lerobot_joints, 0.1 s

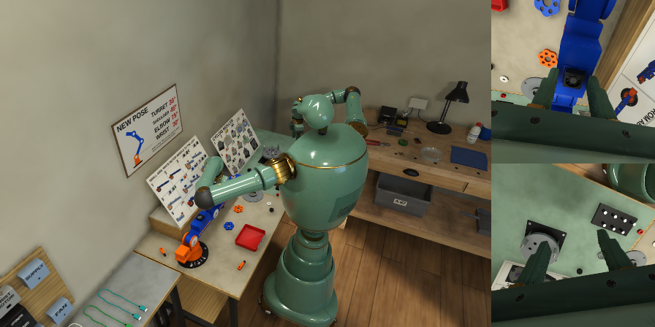R joints 113 49 -119 111 -108 84 -30, 436 -240 248, 1 1 -100, -89 45 0, 65. L joints 57 78 -69 121 104 -85 5, 369 341 182, 8 -15 -99, 88 48 0, 40. Torso joints 407. Base. Camera -744 947 1354, 65 -45 -62, -57 -82 -1
{"right_j1.pos": 112.6, "right_j2.pos": 48.6, "right_j3.pos": -119.4, "right_j4.pos": 110.7, "right_j5.pos": -107.9, "right_j6.pos": 84.0, "right_j7.pos": -29.5, "right_grip.pos": 59, "left_j1.pos": 57.1, "left_j2.pos": 78.2, "left_j3.pos": -68.8, "left_j4.pos": 120.8, "left_j5.pos": 104.0, "left_j6.pos": -85.0, "left_j7.pos": 4.7, "left_grip.pos": 36, "t1.pos": 406.7, "forward.pos": 0.0, "left.pos": 0.0, "turn_left.pos": 0.0}

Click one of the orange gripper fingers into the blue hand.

{"right_j1.pos": 112.6, "right_j2.pos": 48.7, "right_j3.pos": -119.4, "right_j4.pos": 110.7, "right_j5.pos": -107.9, "right_j6.pos": 84.0, "right_j7.pos": -29.5, "right_grip.pos": 59, "left_j1.pos": 58.3, "left_j2.pos": 79.4, "left_j3.pos": -68.0, "left_j4.pos": 122.2, "left_j5.pos": 106.3, "left_j6.pos": -86.7, "left_j7.pos": 5.4, "left_grip.pos": 36, "t1.pos": 406.7, "forward.pos": 0.0, "left.pos": 0.0, "turn_left.pos": 0.0}
